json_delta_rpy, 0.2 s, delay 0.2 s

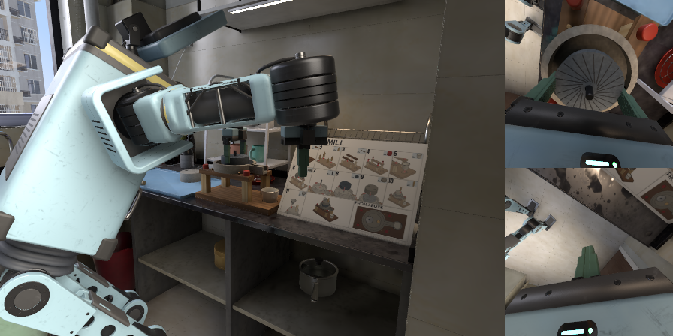R 433 -354 201, 1 -1 -100, 85 -52 1, 0. L 532 89 169, 0 0 -100, 93 38 0, 101. Base. Camera -155 -873 363, 62 76 -19, 78 -63 1

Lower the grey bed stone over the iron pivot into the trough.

{"left": {"position": {"x": 0.0, "y": 0.0, "z": 0.4}, "grip": 0.83}}
